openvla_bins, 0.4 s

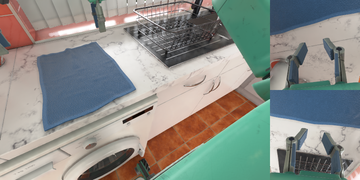R -130 -239 444, 0 65 76, -48 -67 57, 35. L -393 -128 351, 0 65 76, 48 66 -57, 38. Base. Camera 1258, 0 -65 -76

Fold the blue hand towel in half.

132 152 166 128 127 126 77 139 151 166 128 127 126 82 128 128 128
